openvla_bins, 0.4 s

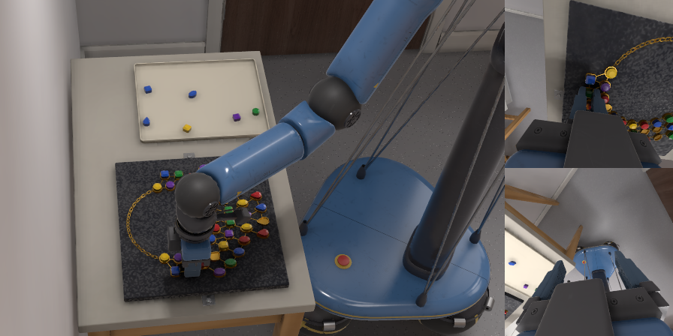R -26 -451 1937, -9 61 78, 43 -68 59, 94. L -114 183 1572, -10 62 78, -15 -78 60, 14. Base. Camera 1387, 9 -61 -79

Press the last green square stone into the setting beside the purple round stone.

128 128 128 128 128 128 255 128 123 122 128 128 128 78 128 128 128
